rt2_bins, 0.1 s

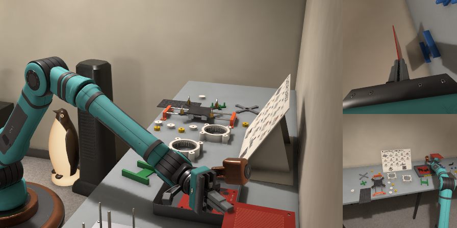R 701 -895 131, 34 -94 -4, -1 3 -100, 3. Base. Camera 358 -1676 687, 23 91 -35, 97 -24 2

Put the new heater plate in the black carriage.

0 128 130 130 128 128 128 255 128 128 128
